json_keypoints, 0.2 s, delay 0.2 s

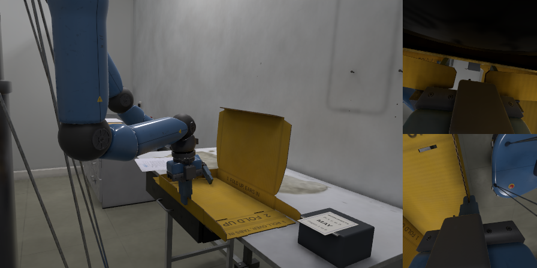R 377 -62 752, 10 1 -100, -100 1 -10, 2. L 509 110 741, 0 -88 -48, 100 0 0, 93. Base. Camera -4 -827 1087, 48 86 -15, 88 -48 4
{"right": {"points": [365.0, -62.8, 871.8, 387.7, -61.9, 753.5, 365.3, -61.8, 751.3]}, "left": {"points": [509.8, 214.6, 798.8, 566.1, 109.3, 740.7, 452.8, 109.8, 740.7]}, "base": [0.0, 0.0, 0.000]}

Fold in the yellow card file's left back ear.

{"right": {"points": [365.3, -61.6, 873.5, 396.0, -61.3, 756.0, 358.8, -61.5, 752.2]}, "left": {"points": [505.3, 212.8, 787.1, 561.6, 107.5, 728.9, 447.9, 108.0, 729.1]}, "base": [-0.2, 0.0, 0.000]}
